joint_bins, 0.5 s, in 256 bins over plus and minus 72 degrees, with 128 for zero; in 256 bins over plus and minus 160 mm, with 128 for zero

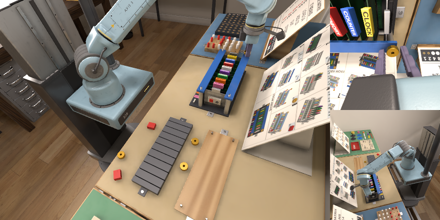R joints -52 50 -38 75 9 77 158, 582 326 114, 1 0 -100, -21 98 -1, 31. Torso joints 461. Base. Camera 632 -383 567, -38 53 -76, 88 46 -11

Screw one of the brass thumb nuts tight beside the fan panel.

143 126 156 120 107 125 42 111 128 128 128 128
